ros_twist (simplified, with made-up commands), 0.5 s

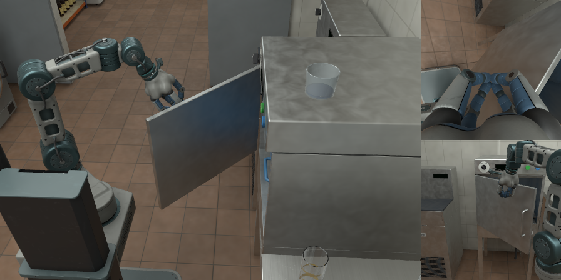R 345 -253 1102, 17 -45 -88, -74 -65 19, 6, tips 0 -12 157, 11 0 156, 0 12 157, -11 0 156. Camera -778 -460 1860, 78 7 -63, 7 -100 -2

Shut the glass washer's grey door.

twist: {linear: {x: -0.167, y: -0.155, z: -0.005}, angular: {x: -0.09, y: 0.13, z: -0.07}}
gripper: {position: 0.000}
thumb: {thumb_x: 0.000, thumb_y: 0.000, thumb_z: 0.000}
index: {index_x: 0.000, index_y: 0.000, index_z: 0.000}
middle: {middle_x: 0.000, middle_y: 0.000, middle_z: 0.000}
ring: {ring_x: 0.000, ring_y: 0.000, ring_z: 0.000}
